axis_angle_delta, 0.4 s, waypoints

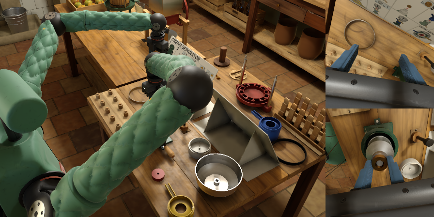R 633 88 227, 0 0 -100, 100 2 0, 30. L 809 347 252, 0 0 -100, 20 -98 0, 84. Base. Camera 68 -828 1112, 42 64 -65, 84 -55 0

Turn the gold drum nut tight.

right position: 0.0 -0.1 -0.1; rotation: -0.64 0.54 0.54 0.1; gripper: 4.5
left position: 0.0 0.0 0.0
base: 0.0 0.0 0.0
